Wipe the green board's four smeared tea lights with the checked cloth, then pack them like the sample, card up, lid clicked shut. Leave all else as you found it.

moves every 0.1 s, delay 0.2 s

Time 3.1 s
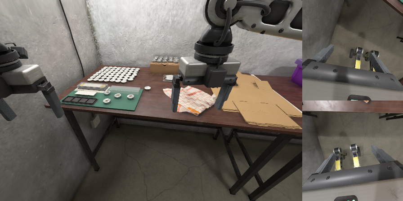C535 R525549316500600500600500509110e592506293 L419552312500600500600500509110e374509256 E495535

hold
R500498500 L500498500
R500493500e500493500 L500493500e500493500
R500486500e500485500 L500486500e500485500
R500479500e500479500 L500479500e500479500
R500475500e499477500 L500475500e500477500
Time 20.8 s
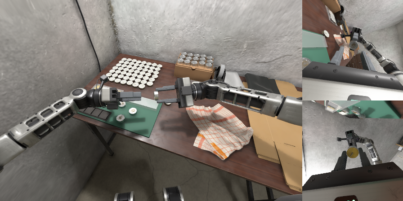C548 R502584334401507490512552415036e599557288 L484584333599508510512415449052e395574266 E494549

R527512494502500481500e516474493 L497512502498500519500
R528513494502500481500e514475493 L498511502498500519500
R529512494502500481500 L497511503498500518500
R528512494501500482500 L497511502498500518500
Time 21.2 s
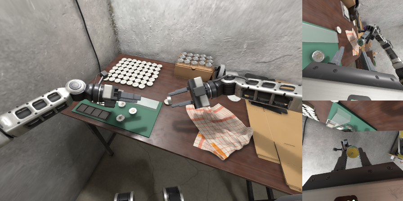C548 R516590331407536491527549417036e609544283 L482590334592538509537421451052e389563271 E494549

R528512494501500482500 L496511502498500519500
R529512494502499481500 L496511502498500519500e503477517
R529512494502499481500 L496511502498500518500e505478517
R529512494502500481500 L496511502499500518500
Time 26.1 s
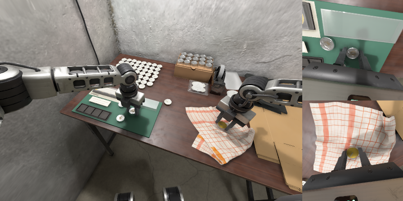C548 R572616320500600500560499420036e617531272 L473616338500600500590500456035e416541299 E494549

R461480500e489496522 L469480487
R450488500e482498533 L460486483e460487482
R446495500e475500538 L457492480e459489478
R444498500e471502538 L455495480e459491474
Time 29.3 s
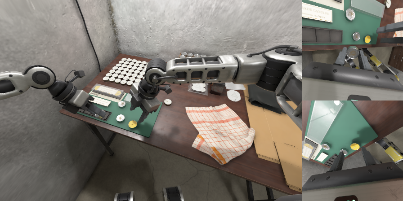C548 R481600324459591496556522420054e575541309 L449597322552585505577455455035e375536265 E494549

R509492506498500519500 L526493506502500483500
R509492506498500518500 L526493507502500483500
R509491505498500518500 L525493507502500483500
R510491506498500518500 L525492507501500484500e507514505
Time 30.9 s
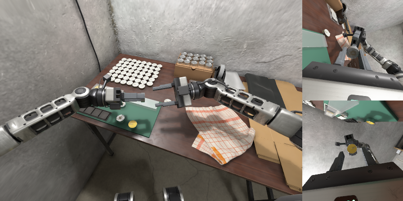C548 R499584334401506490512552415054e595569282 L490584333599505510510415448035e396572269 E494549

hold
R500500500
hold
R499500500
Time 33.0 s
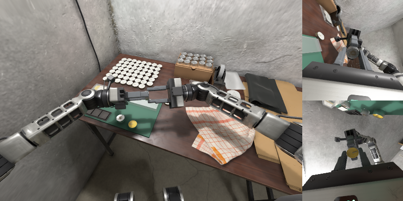C548 R491583334401500490508553415036e590572283 L492583334600500510505415448051e399576268 E494549

R502500500 L498500500
R512500501 L488500499
R523501501500500499500 L478501498500500502500
R533504499500500493500e522484493 L476505497499500508500
R536508495501500488500e528477492 L480509497499500514500
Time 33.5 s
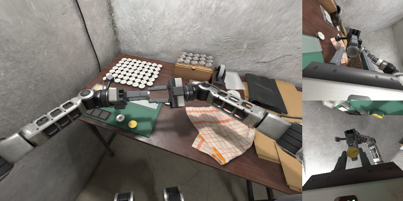C548 R494583334400500490509553416036e593571282 L489583333600500510505415448051e396575266 E494549

R534511493502500484500 L486511498498500517500
R529512491502500482500 L491512498498500518500
R527512490501500481500 L492511498498500519500
R527512490501500481500 L492511498498500519500
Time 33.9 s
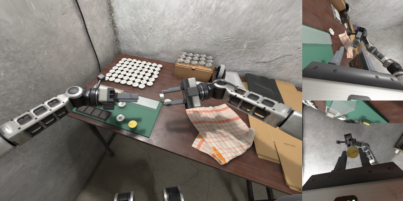C548 R509587332402519491518552416036e604561278 L481587332597521510523417450051e389566267 E494549

R527512490502500482500 L492511498498501519500
R528512491502500482500 L492512498498501518500
R528512491502500481500 L491511499499500518500
R528512491501499481500 L491511498499500519500
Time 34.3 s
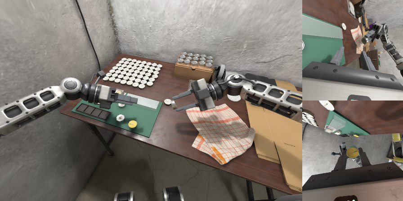C548 R520592327411545492531547418036e612551274 L478592332588547508545425452051e385557271 E494549

R528512490502499481500 L491511498498500519500
R529512490502500482500 L491510498498500518500e502480513
R528511490502500482500 L490510498498500518500
R529511491501500481500 L490510498498500519500
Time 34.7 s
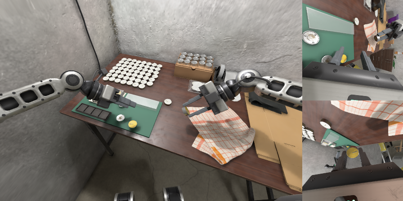C548 R531596324425565493543540419036e615546272 L474596331574567507561437453051e385552274 E494549

R529511491501500481500 L490510498498500519500
R530510490502500481500 L490509498498500519500
R529510490502500481500 L490509498498500518500
R530510491502500482500 L489509498499500518500
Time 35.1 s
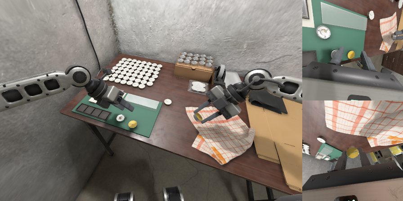C548 R545602319448585495553527420036e618539267 L470601330550586505578457455051e388544281 E494549

R530510491501500482500 L489509498498500519500
R530509490501500481500 L490508498498500519500
R530509490502500481500 L489508498498500518500
R529509491502500482500 L489507498499500517500
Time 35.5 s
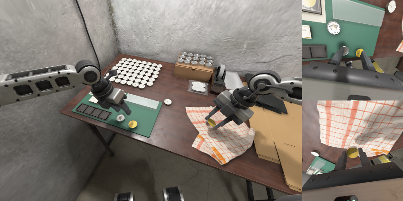C548 R558606315473596497558514420036e620537264 L465605329525597502587478456051e394540287 E494549

R523515493501500485500 L492505498499500514500
R516522495501500490500 L495503499499500510500
R509521497501500495500 L497502500499500505500
R503514499500500498500 L499501500
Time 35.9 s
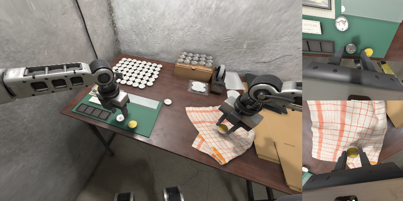C548 R569611312497600500560502420036e620537263 L461607328503600501590498456051e399538291 E494549

R500507500
hold
hold
hold
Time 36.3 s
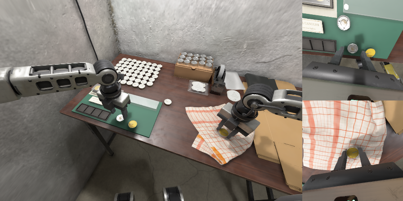C548 R570616312500600500560500420036e620539264 L461608328500600500590500456051e400538292 E494549

hold
hold
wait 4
R502502514 L500507500e501499501
R505502527 L500514500
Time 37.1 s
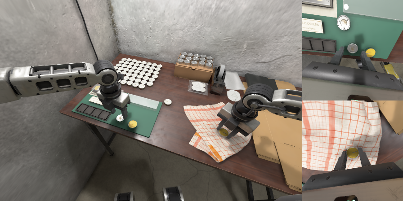C548 R570616312500600500560500420036e620539264 L461608328500600500590500456051e400539292 E494549

R506502530e493506515 L500518500
R505502524e495501512 L501517500
R502502510e498500505 L501513500
R499502496 L500508501
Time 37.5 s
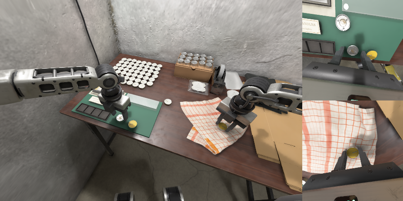C548 R572616321500600500560500420036e617541269 L461613328500600500590500456051e401541292 E494549

R496502481 L500503500
R493502471
R492502470
R494502475 L500500500
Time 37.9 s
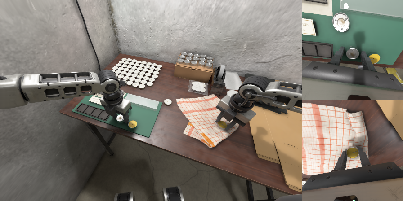C548 R572616320500600500560500420036e618540268 L461616328500600500590500456051e401542292 E494549

R498502489
R501502503
R505502518
R507502528
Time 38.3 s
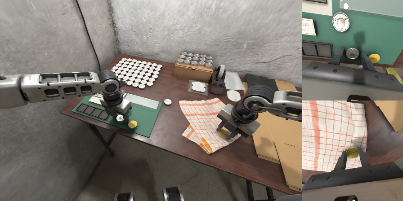C548 R570616311500600500560500420036e620538264 L461616328500600500590500456051e401542292 E494549

R507502529
R505502523 L500500500500500500482
R502502510
R499502499
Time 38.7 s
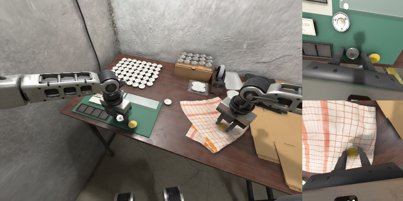C548 R572616321500600500560500420036e617541269 L461616328500600500590500456046e401542292 E494549

R499502495 L500500500500500500496
hold
hold
R499502500
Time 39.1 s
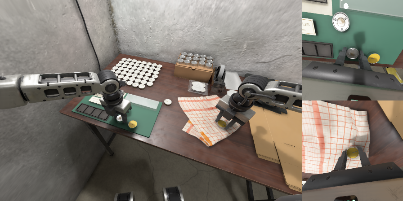C548 R572616322500600500560500420036e617541269 L461616328500600500590500456036e401542292 E494549

hold
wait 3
R498490500 L499490500
R494479500 L494479499
R480475501 L480476496
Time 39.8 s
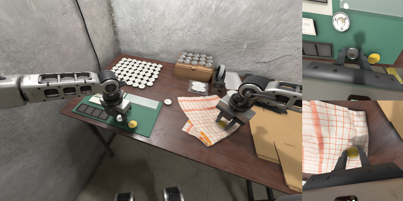C548 R572615321500600500560500420036e617540269 L460615328500600500590500456036e401541292 E494549

R463480502 L465480491
R451488503 L456486489
R448495502 L452491488
R447499502e472515535 L451495488
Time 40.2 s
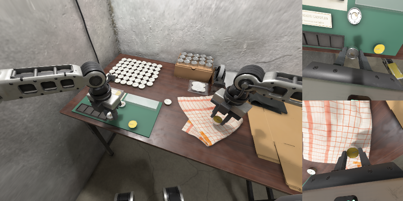C548 R559607322500600500560500420036e613543276 L448606325501600501590500456036e390536284 E494549

R446499503 L451496488
R446499503 L450496487e474492465
R446499503 L451495487e477491465
R447499503 L452495488e480492465
